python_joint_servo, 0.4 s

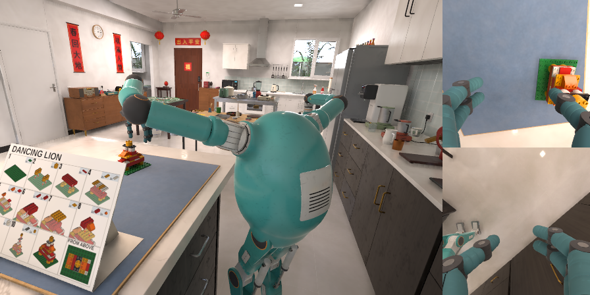R joints 78 105 -76 70 -72 88 -104, 363 -661 121, -1 -1 -100, -4 -100 1, 45, tips 0 -32 146, 12 30 146, -12 31 147. L joints 99 102 -73 95 -72 102 45, 393 474 213, -1 0 -100, 89 46 -1, 89, tips 0 54 146, 12 -53 147, -12 -52 147. Torso joints 477. Base. Camera -647 714 502, 79 -52 -31, -54 -84 4
right.servo_j([1.361, 1.837, -1.331, 1.220, -1.263, 1.535, -1.822])
right.gripper.move(0.045)
right.move_thumb(0.000, -0.032, 0.146)
right.move_index(0.012, 0.030, 0.146)
right.move_middle(-0.012, 0.031, 0.147)
left.servo_j([1.719, 1.777, -1.279, 1.662, -1.250, 1.773, 0.785])
left.gripper.move(0.089)
left.move_thumb(0.000, 0.054, 0.146)
left.move_index(0.012, -0.053, 0.147)
left.move_middle(-0.012, -0.052, 0.147)
torso.move(0.477)
base.move(0.000, 0.000, 0.000)

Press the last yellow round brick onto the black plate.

finish()
